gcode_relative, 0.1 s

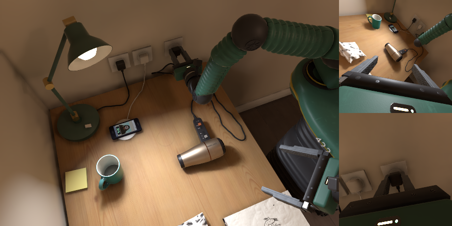R 414 -604 134, -4 -100 -8, -100 4 0, 35. L 410 15 279, 31 -67 -67, -79 -57 21, 110. Base. Camera 739 98 908, -20 -48 -86, -92 40 -1

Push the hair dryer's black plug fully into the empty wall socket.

T1 G91 G1 X-0.2 Y-2.3 Z0.6 A0.0 B0.0 C0.0 S0.0
